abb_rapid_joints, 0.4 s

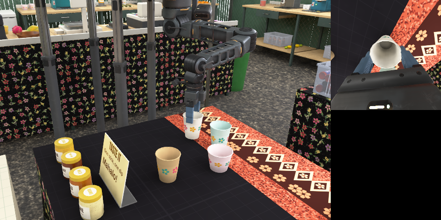R joints 20 88 97 104 94 83 63, 502 -489 111, 0 0 -100, 13 99 0, 75. Torso joints 259. Camera 697 -1639 658, -24 88 -41, 96 27 1
MoveAbsJ [20.0,87.9,97.3,104.3,94.2,83.4,62.6], vmax, fine, tool0;
g_MoveTo 74.9;
Set_torso [258.7];

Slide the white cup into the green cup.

MoveAbsJ [18.9,93.6,90.5,102.2,87.0,88.7,69.5], vmax, fine, tool0;
g_MoveTo 74.0;
